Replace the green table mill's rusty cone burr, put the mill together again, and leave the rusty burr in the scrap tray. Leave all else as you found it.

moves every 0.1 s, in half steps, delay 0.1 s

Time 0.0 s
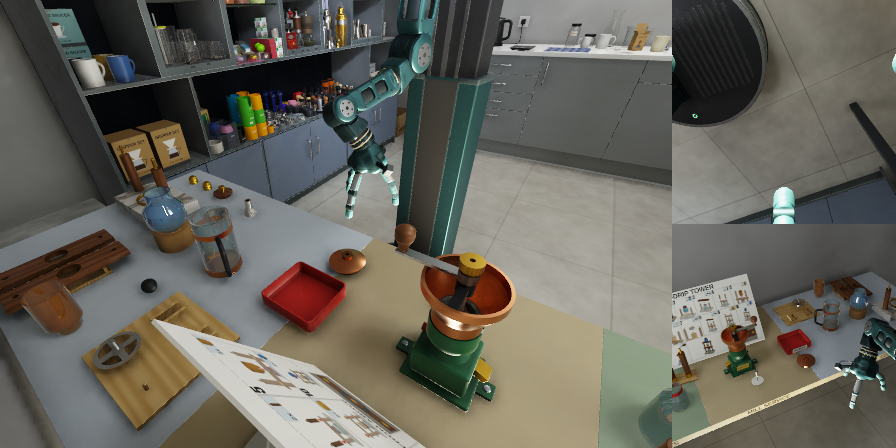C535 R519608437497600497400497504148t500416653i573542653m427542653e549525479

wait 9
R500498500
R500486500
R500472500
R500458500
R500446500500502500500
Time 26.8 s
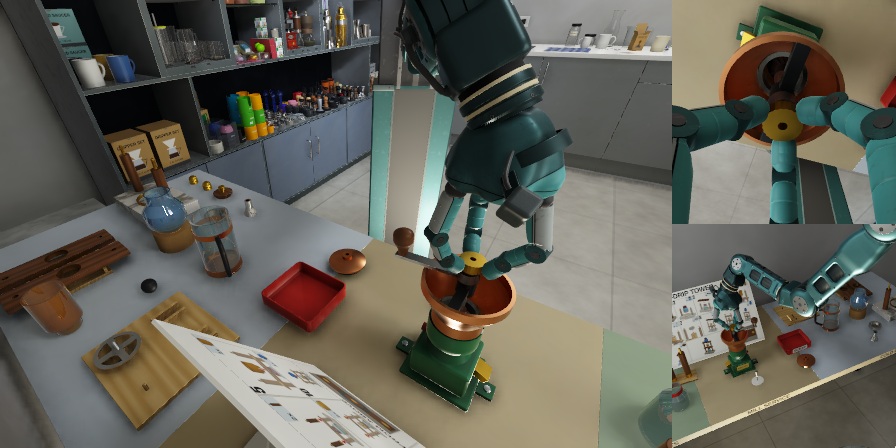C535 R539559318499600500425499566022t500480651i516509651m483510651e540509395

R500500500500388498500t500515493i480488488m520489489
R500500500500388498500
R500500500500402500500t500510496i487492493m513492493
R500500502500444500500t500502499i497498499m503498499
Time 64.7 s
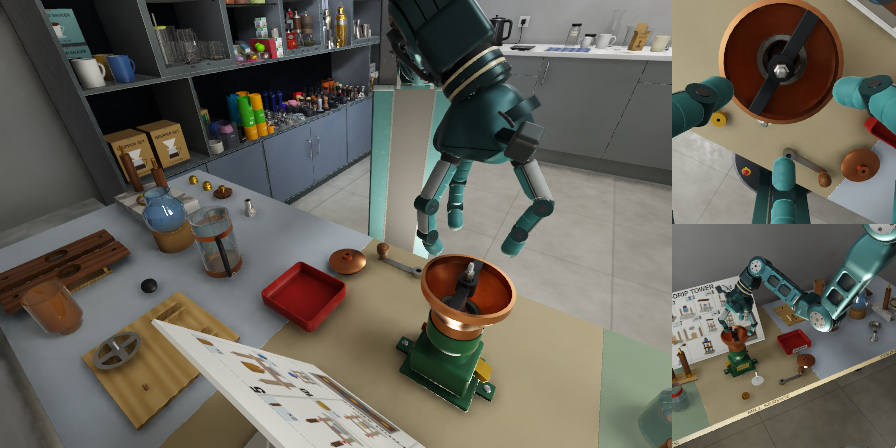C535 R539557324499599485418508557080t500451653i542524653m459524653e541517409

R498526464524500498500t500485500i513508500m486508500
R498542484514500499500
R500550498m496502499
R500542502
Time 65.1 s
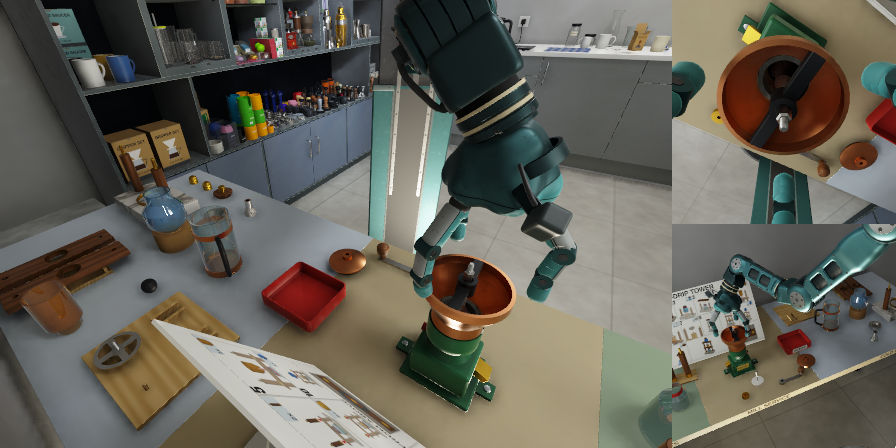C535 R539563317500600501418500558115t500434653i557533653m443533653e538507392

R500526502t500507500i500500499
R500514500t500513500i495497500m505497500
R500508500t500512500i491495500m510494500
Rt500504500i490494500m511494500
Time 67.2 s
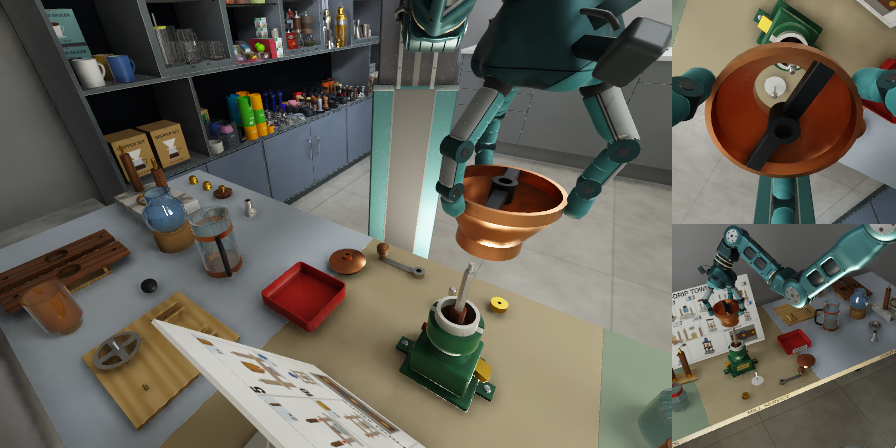C535 R542537318500600500418500558098t500442653i550529653m451528652e539504389

R569560511
R567576511
R565582510
R561584510
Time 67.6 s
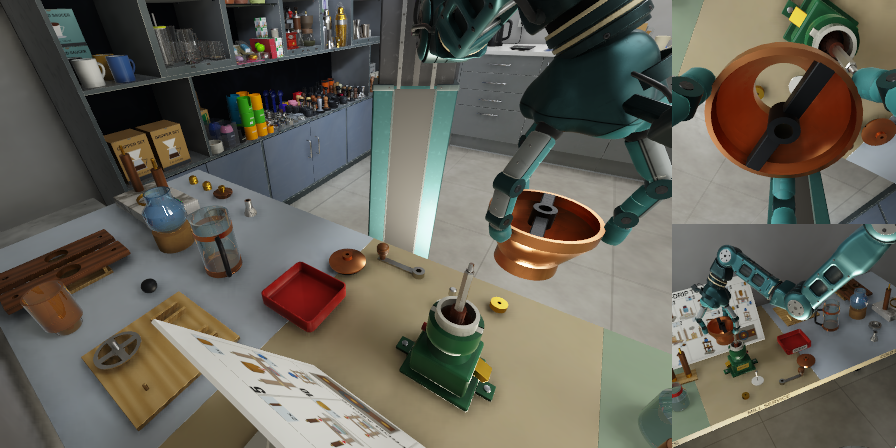C535 R557548320500600500418500558098t500442653i550529653m451528652e546509394

R559586510
R557588510i477488497m523488497
R555588509i477488497m523488497
R553588509i477488497m523489497
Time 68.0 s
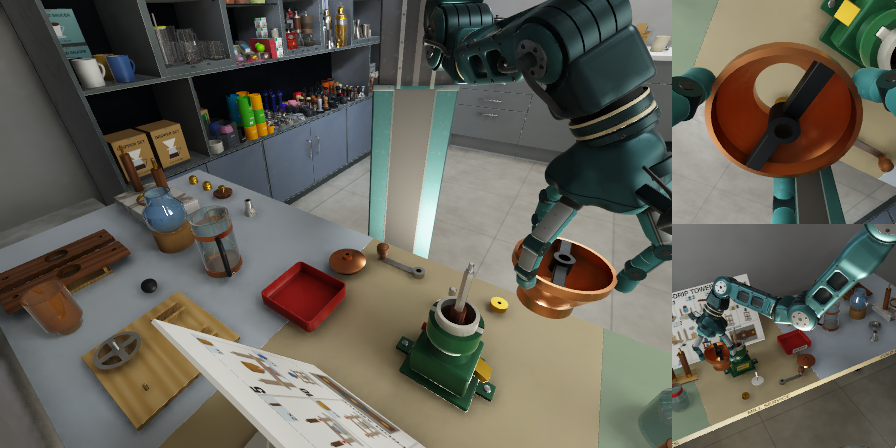C535 R570567322500600500418500558098t500442653i550529653m451528652e552512398

R551588507i477489497m523489497
R543580506i477489497m523489497
R530568503i477489497m523489497
R516550500i477489497m523489497
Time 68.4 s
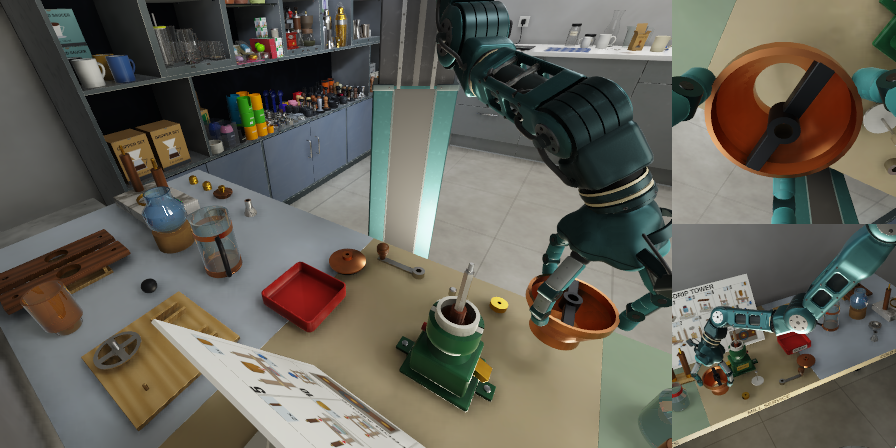C535 R580586324500600501418499557098t500442653i550529653m451528652e557511397

R506534501i477489497m523489497
R500522500i477489497m523489497
R498516500t500512500i480490498m520491498
R498510500t500505500i492496500m508496500
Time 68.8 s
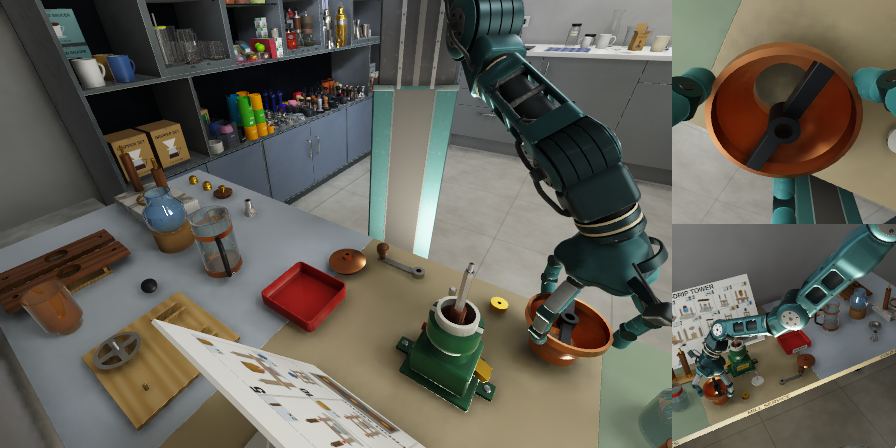C535 R583595324500600500418500557098t500442653i550529653m451528652e558507392

R500504500t500499500i501500500m499500500
Rt500499500
Rt500498500i501501500m499501500
Rt500498500i501501500m498501500
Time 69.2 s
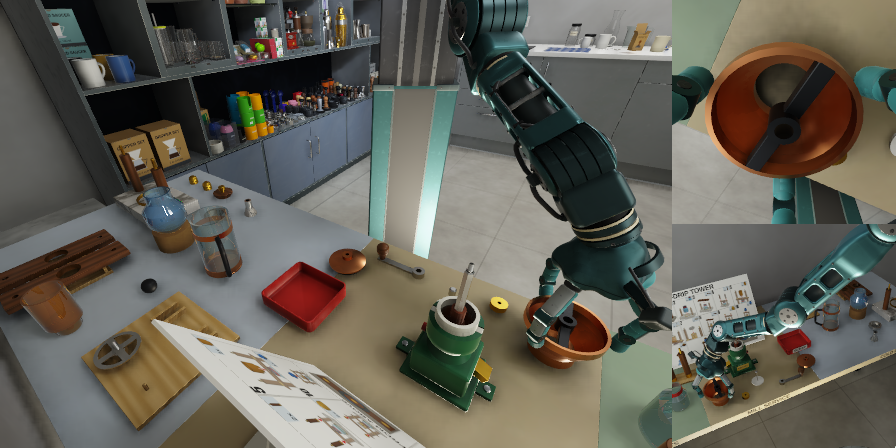C535 R582597324500600500418500558102t500440653i552530653m449529652e558506391

Rt500496500i504502500m496502500
Rt500494500i506504500m493504500
Ri505503500
R500498500
R500488500m499501500
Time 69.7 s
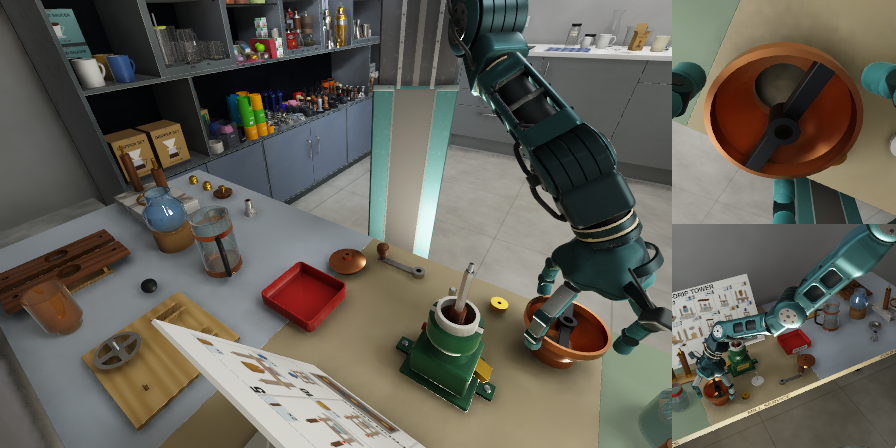C535 R582597324500600500418500557114t500434653i557533653m443533653e558506391

R500474500498500500500
R496462500492500497500
R488454501481500494500t500505500i498499500m503498500
R476446500471500493500i496498500m504498500
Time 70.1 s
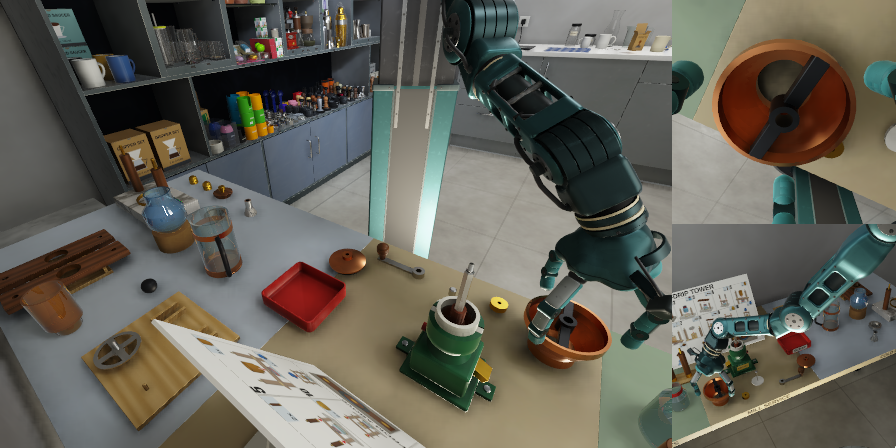C535 R582592324501600497418502557116t500434653i557533653m442533653e557511397

R466442501465500493500t500505500i493496500m507496500
R458442500463500496500i496498500m504498500
R453444497463500496500t500504500i494497500m506496500
R453448495464500498500t500508500
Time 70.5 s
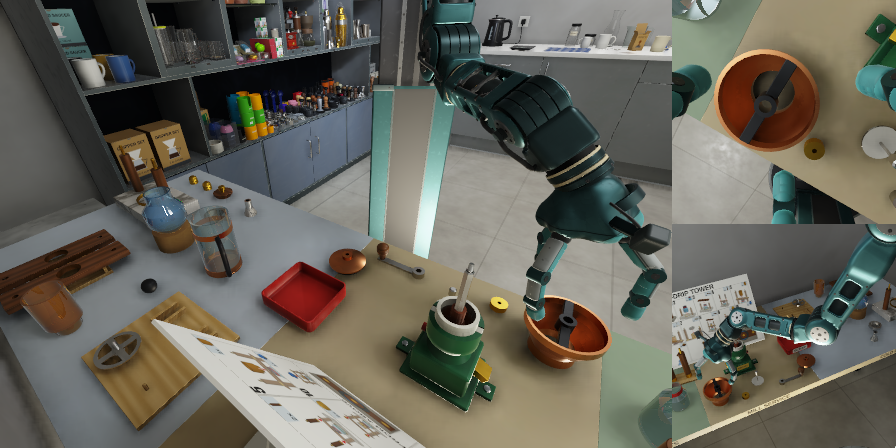C535 R576580323505596474419520555104t500439653i552530653m448530652e552520414

R451450495464500500500t500509500i494496500m507496500
R451450495470500501500t500508500i491495500m509495500
R449450493480502502500t500506500i490494500m510494500
R449452491499502506500t500506500i490494500m510494500
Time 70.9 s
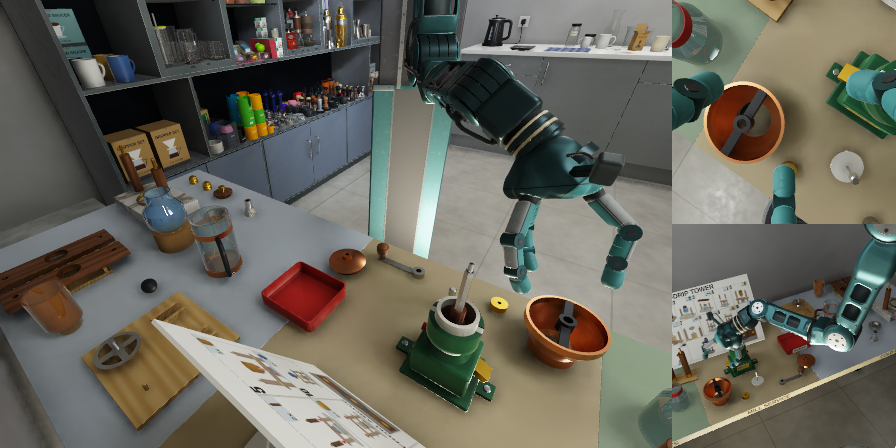C535 R565568322507587450419534548088t500448653i546526653m455526652e549524425

R449454489515502507500t500510500i496497500m504498500
R446454485527502507500t500505500i496498500m504498500
R444460485535502507500t500505500
R443468488537502506500t500503499i494497499m506497499
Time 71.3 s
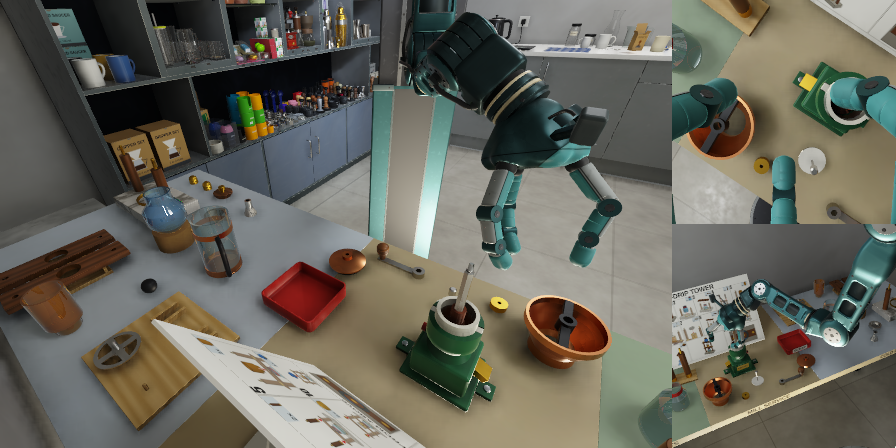C535 R554558320502590456418527551070t500457653i538522653m463522653e546522419

R445478489539500504500t500509498i488493497m512493497
R453494491538500502500t500501500i499500500m500500501
R463510490536500500500i503502501m497502501
R477532492530500499500
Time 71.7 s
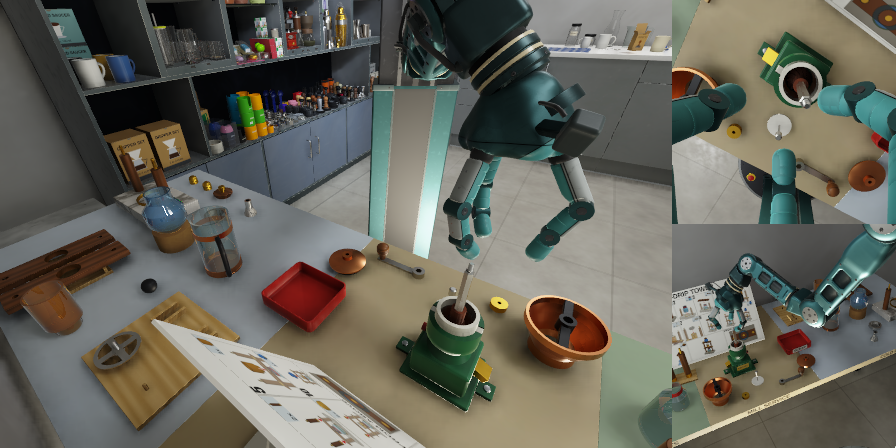C535 R542553318499599483418509556053t500463652i529517651m471517651e541513401

R485550495522500498500
R494574499512500499500
R498586500
R500574502
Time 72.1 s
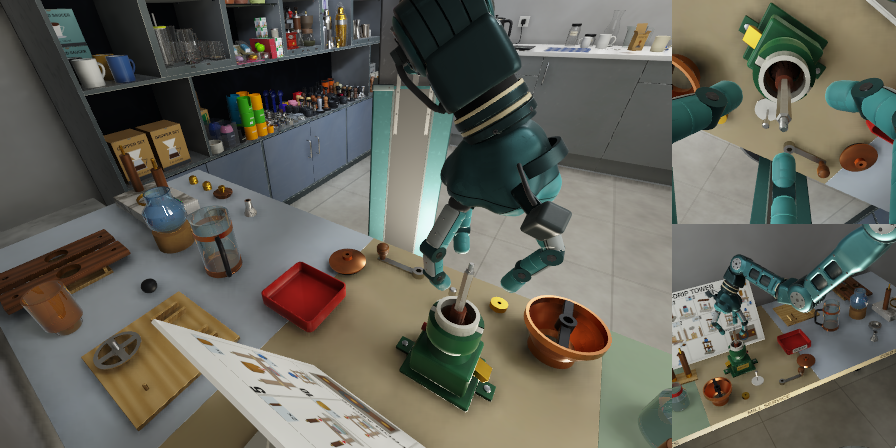C535 R539564317500600500418500557064t500460653i535520653m465520653e538507392

R500550500
R502524500
hold
hold
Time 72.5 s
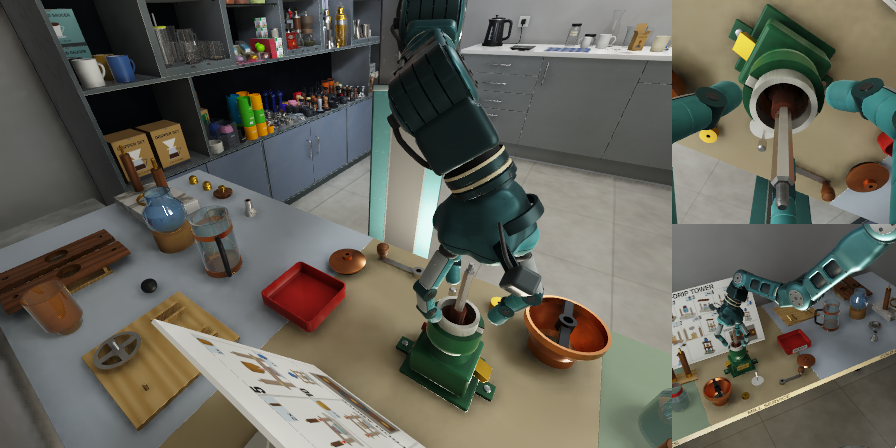C535 R539576318500600500418500557064t500460653i535520653m465520653e538506391

R500502500
R500514500
R500524500
R498524500
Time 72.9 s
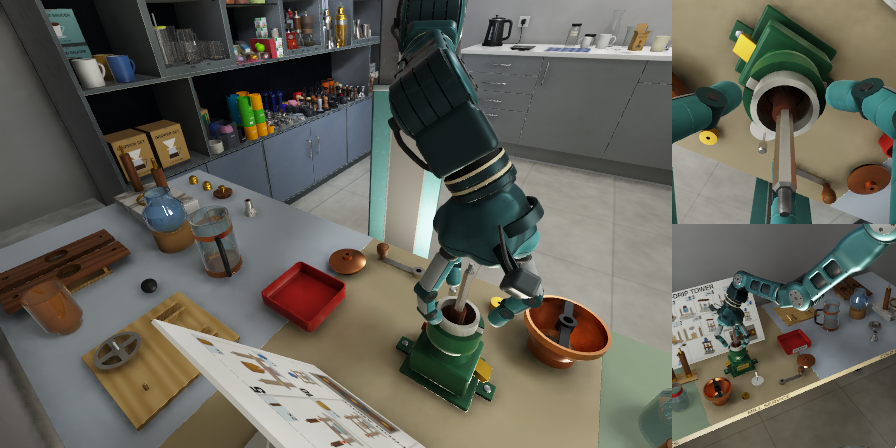C535 R539577318500600500418500557064t500460653i535520653m465520653e538506391

R500516500t500503500i497498500m503498500
R500508498t500509500i492496500m507496500
R500504500t500512500i489494500m511494500
R500502500t500512500i489494500m511494500
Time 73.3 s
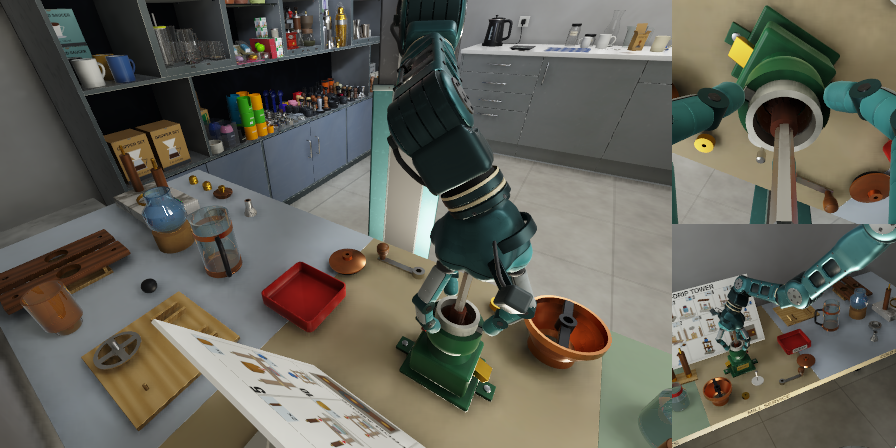C535 R539581318500600500418500557058t500463653i533519653m468519653e538505390

Rt500503500i494497500m502499500
Rt500506497i491495496m509495496
Rt500512494i483490491m516491492
Rt500517493i478487489m522488490
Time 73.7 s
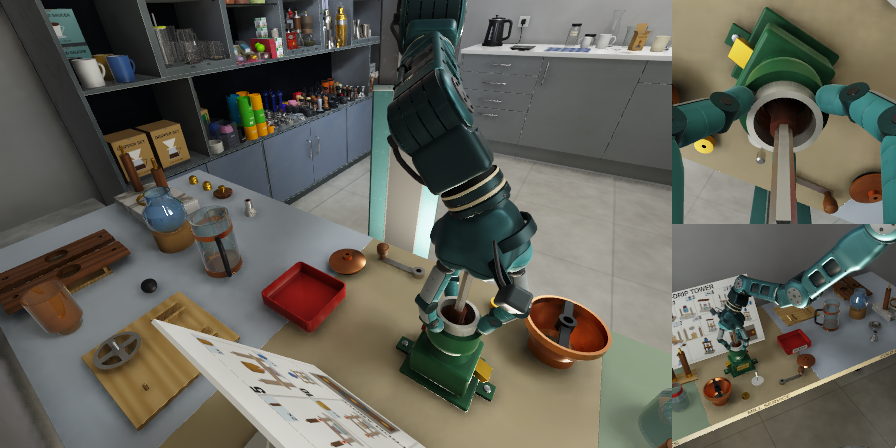C535 R539581317500600500418500557049t500468653i529517654m471517653e537504389

hold
R500500502m520489491
R500490502
R500474502
